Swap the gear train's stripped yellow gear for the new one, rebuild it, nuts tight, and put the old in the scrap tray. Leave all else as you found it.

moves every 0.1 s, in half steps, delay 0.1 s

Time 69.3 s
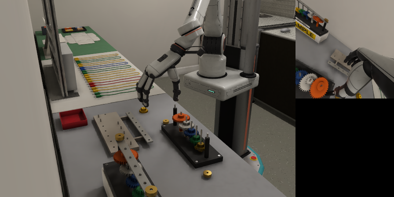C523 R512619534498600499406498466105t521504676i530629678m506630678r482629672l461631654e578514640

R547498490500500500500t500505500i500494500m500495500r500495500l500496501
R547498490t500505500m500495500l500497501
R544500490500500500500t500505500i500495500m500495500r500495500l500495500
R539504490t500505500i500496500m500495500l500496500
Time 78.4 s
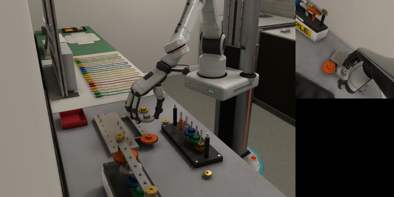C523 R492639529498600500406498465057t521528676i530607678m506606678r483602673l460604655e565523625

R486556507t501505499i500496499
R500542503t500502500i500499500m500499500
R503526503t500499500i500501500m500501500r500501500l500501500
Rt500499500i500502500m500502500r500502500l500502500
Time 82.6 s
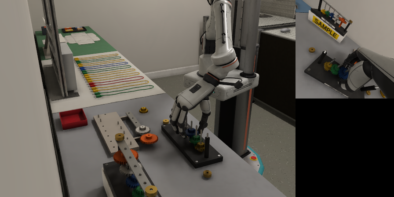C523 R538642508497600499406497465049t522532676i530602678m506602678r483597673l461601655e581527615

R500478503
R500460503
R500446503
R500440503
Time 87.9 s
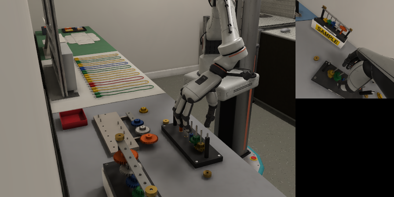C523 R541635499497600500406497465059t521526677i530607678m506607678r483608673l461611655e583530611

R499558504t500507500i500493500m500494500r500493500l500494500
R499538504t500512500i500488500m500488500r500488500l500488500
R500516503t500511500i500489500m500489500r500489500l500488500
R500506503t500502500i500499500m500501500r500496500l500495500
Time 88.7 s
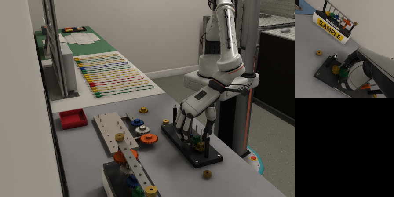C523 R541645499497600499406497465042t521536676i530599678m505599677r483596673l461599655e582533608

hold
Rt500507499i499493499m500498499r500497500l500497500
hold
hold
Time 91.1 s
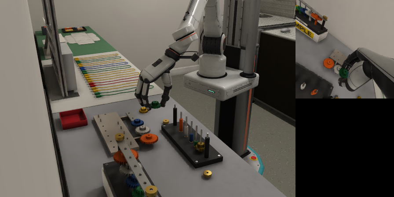C523 R500627538498600499406498465041t521536676i530598678m505598677r483593673l460595655e573515638

R433536566
R433538569
R437542565
R442546561
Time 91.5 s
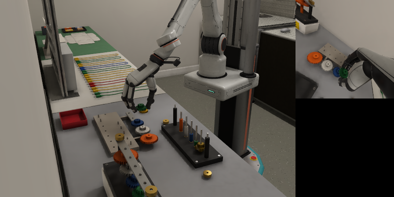C523 R486636552498600499406498465041t521536676i530598678m505598677r483593673l460595655e568516640

R460552542
R482554519t502507499i500494499
R496544505t501503500i500498500m500499500
R502530501t499500500i500501500m500501500
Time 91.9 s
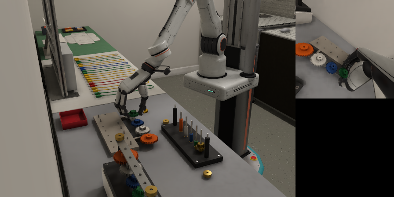C523 R480647558498600499406498465041t521536677i530599678m505597677r483593673l460595655e562518637

R502514501t499499500r500501500l500501500
Rt500498500i500502500m500502500r500502500l500502500
R502498501t500498500i500502500m500503500r500503500l500503500
Rt500496500i500504500m500504500r500505500l500505500
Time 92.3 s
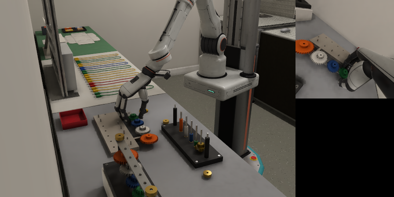C523 R480650558497600499406497465046t521534677i530601678m505600677r483595673l460597655e562519636

Rt500493500i500506500m500506500r500512500l500512500
Rt501494500i500504500l500511500
hold
hold
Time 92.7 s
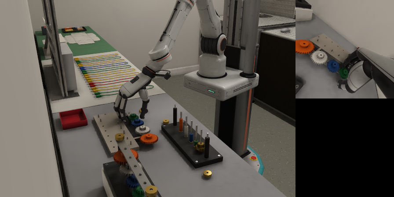C523 R480650558497600499406497465058t521527677i530606678m505606678r483607673l460610655e562519636

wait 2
R502478501
R504458498
R514440486
R531436471500496500500
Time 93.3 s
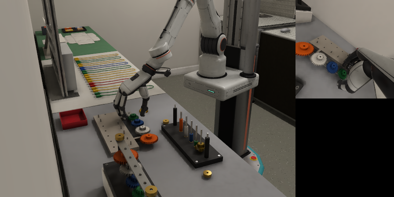C523 R480644557497600499406497465058t521527677i530606678m505606678r483607673l460610655e565517639

R550440448500494500500
R565452434501494498500l501500500
R571460429501494498500
R571460429500494500500
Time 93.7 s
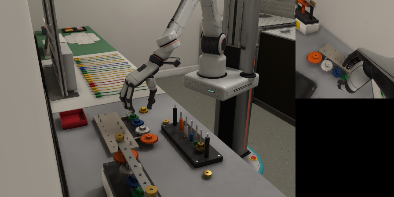C523 R492632545497600499408497462058t521527677i530606678m505606678r483607673l461610655e571515639

R572458427498492499500t500501500
R572458427498492499500i500499500r500499500l500499500
R570462428500494497500
R571466426500494497500
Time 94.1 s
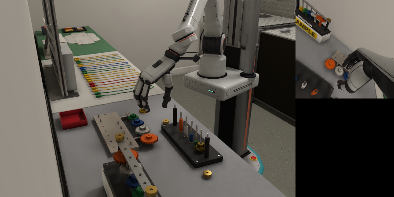C523 R506624531496600499409496458058t521527677i530606678m505606678r483607673l461610655e574516636

R572476427500492500500
R575486424500492500500m501499501
R575494424498492499500
R575498424498492499500m500499500
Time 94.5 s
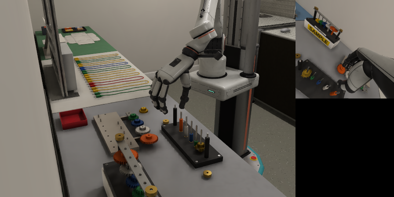C523 R525619511497600500412497453057t521527677i530605678m506606678r483606673l461609655e578520625

R575498424498492499500
R572502427498494499500
R558526442498494499500
R540554460
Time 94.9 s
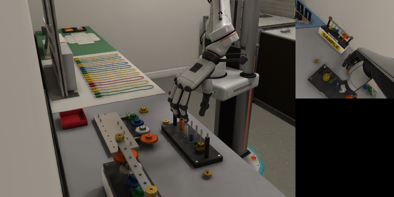C523 R541620495497600500414497449056t521527677i530605678m506605678r483606673l461609655e582527614

R518574484
R505578497
R499564504
R499548504
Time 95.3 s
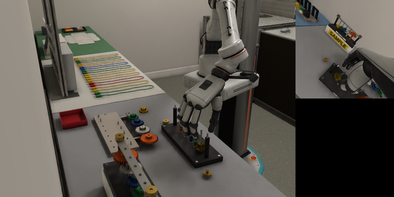C523 R545636491497600500415498448056t521527677i530605678m506605678r483606673l461609655e582533608

R499524504
hold
hold
hold
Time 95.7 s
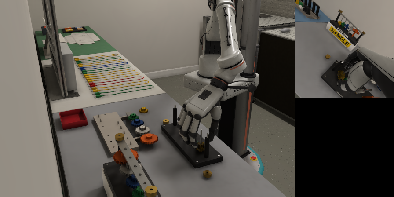C523 R545641491497600499415497448056t521527677i530605678m506605678r483606673l461609655e582533607

hold
R500512503498506499500t500501500i500499500l500499500
R500526503497512500500t500503500i500496500m500497500r500497500l500498500
R500528503t500509500i500490500m500492500r500491500l500493500
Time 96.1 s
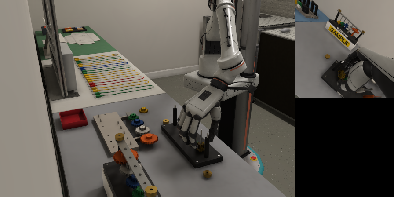C523 R545643491498600498413497451055t521528677i530604678m506605678r483606673l461608655e582534607

R500522503t500512500i500487500m500488500r500488500l500489500
R500512503t500511500i500493500m500494500r500495500l500489500
R499502502500500500500t500504500m500500499r500495500l500495500
Rt500501499i500496499m500498499r500493500l500494500
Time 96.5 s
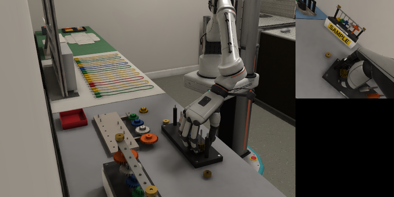C523 R544647491497600498412497452036t521538677i530594679m505597678r483595673l461596655e582536604

Rt500505498i500494498m500496499l500495500
Rt501508497i500493498
Rt501509498
hold
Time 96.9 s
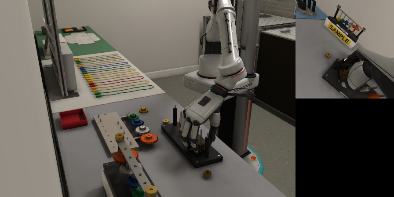C523 R544647491497600498412497452035t521538676i530592678m505596678r483588673l461591655e582536604

Rt501508499
hold
hold
hold
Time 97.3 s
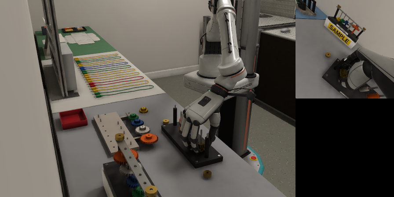C523 R544647491497600498412497452035t521538676i530592678m505596678r483588673l461591655e582536604

R502488501
R502478501
R500460503500500500500
R500446503
R500436503
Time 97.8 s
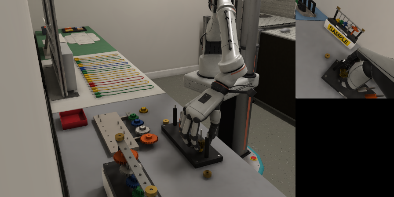C523 R544643491497600498412497452035t521538677i530592678m505596678r483588673l461591655e582535606

R502436501
R502436501
R499436504
R487438510500502500500
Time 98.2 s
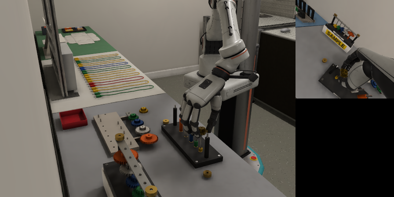C523 R544628491497600498412497452035t521538677i530592678m505596678r483588673l461591655e583530611

R470448517500506500500
R444468534501510498500
R419486548501514498500
R407498553500518500500
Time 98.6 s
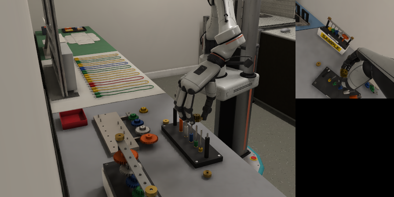C523 R535619496498600499410497457035t521538677i530592678m505595678r483588673l461591655e579527615

R404502554500518500500
R403506555500518500500
R403510555500518500500
R404516554502518501500
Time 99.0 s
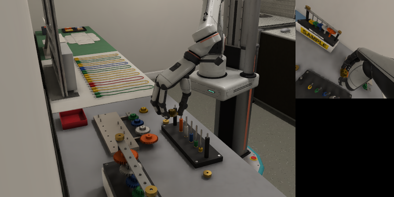C523 R517620506499600498405498469035t521538677i530592678m505595678r483588673l461591655e575525618

R407516553502518501500
R406516555502518501500t502508498i499495499
R405514556500518500500
R404514554499518502500
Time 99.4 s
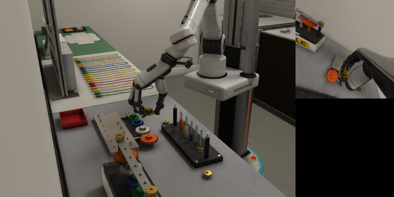C523 R493624519499600500401499483035t522538676i530593678m505595678r483588673l461591655e565527620

R404516554500518503500
R407516553502518501500
R406516552502518501500
R404514554500516503500
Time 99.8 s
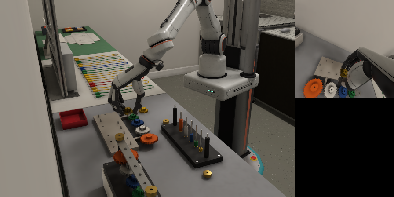C523 R474628529500600500400500495035t522538676i530593678m505595678r483588673l461591655e559529620

R406516555499516502500
R406514555499518502500
R404514554500518500500
R406516552502518501500
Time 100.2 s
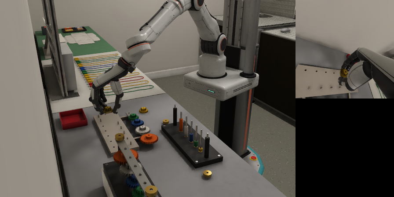C523 R450632542500600500401500510035t522538676i530593678m505595678r483588673l461591655e546536620

R404516554500518503500
R406516552500518503500
R406514552500518503500t500507498
R408516552499518502500
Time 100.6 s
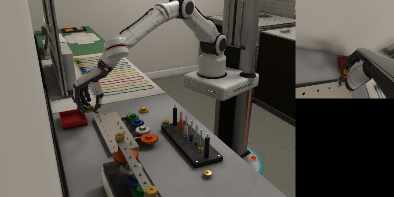C523 R429636554501600500403501524035t522538676i530593678m505595678r483588673l461591655e534547619

R415516547499516502500
R442522533500510503500
R469524519
R489514507500502503500
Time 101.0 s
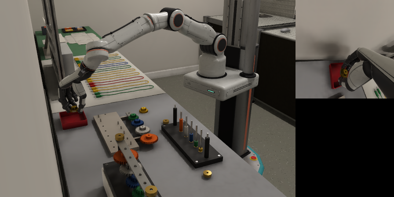C523 R413641562501600500406501533035t522538676i529593678m505595678r483588673l461591655e526557619

hold
R503498500
hold
hold
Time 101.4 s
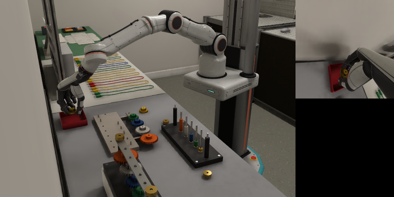C523 R412642563500600500406500534035t522538676i529593678m505595678r483588673l461591655e526558619

Rt499508499m501497499
R502504501
R502518504
R502530507t500505499i500496499m500498499
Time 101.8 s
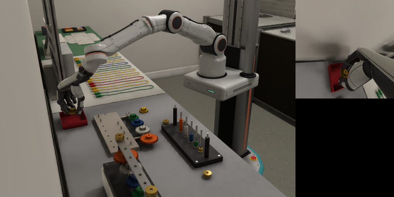C523 R412643563500600500406500534035t521538676i529592678m506595678r483588673l461591655e526558619

R503536505
R502532504t500503500i500498500m500499500
R502524501t500501500i499500500m500500501
R502512501t500499500i500501500m500501500r500501500l500501500
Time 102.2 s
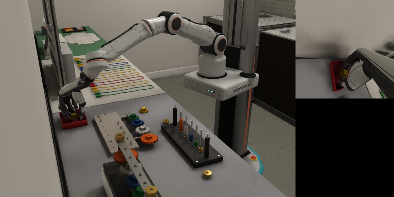C523 R412651563500600500406500534036t521537677i530593678m506596678r483588673l461591655e525560619

R502504501i500502500m500502500r500502500l500502500
Rt500498500i500502500r500503500l500503500
Rt500498500i500503500m500503500r500503500l500503500
Rt500496500i500507500m500503500r500509500l500509500
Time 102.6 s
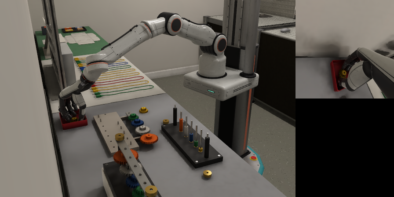C523 R412652563500600500406500534040t521535677i529595678m506598678r483591673l461593655e525560618

Rr500510500l500510500
Rt501498500i500503500
hold
hold
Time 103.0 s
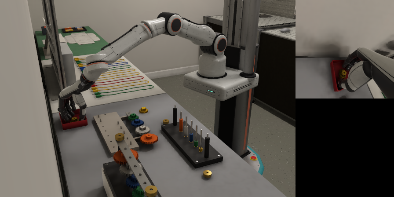C523 R412652563500600500406500534047t521532677i529601678m506601678r483601673l461604655e525560618

R502494501
R502480501
R502460501
R502438501
R502422501
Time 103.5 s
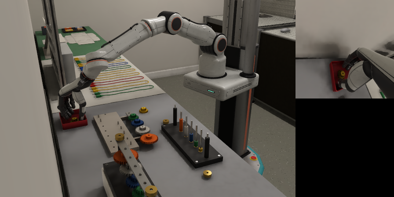C523 R412648563500600500406500534047t521532677i529601678m506601678r483601673l461604655e526558619

R500412503
R502414504
R502414501
R502416501
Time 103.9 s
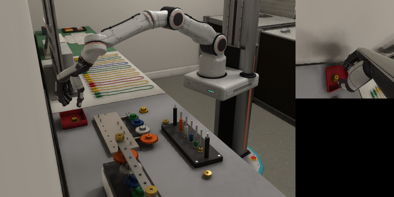C523 R413630563500600500406500534047t521532677i529601678m506601678r483601673l461604655e527554621

R502432501
R500452503
R502478501
R502494501
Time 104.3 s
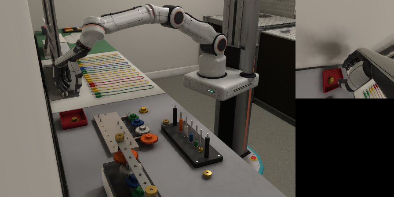C523 R413615563500600500406500534047t521532677i529601678m506601678r483601673l461604655e528553621

hold
hold
hold
Rt500495501i500507501m500494497r500499499
Rt499481503i497523503m501476480r500482490l501493499
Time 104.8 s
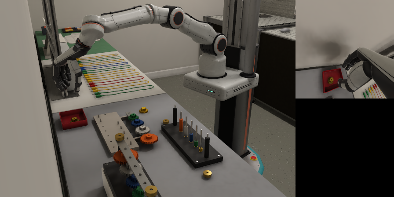C523 R413615563500600500406500534049t521531677i529603679m506599677r483601673l461604655e528553621

Rt500465501i494537500m502466457r502462467l506470485
Rt500461497i493536496m503472440r503460440l510451456
Rt501473496i496522495r503479437l506466442
Ri498509497m501499479r501495466l502488452
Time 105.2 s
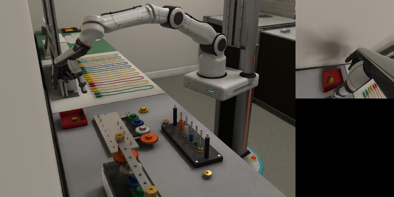C523 R413615563500600500406500534095t521488676i522646677m509561614r486555609l470555610e528553621

Rm500500491l500499480
Rm500500495r500500497l501500496
R500494503t500502501i500498501r500502495l501501496
R502480504t500505501i499500500
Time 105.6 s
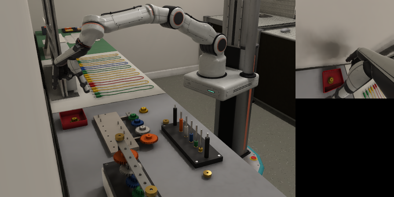C523 R412614563500600500406500534097t522485675i522644678m509562606r486556596l470555588e528553621

R505466504500498500500t500508502i500497501m500500498r500501497l500500496
R515468504500494500500t500504501i500498500m500500499r500500499l500500499
R525482507500488500500i500498501
R535498511500482500500t500503501i500496501m500500498r500500498l500501498
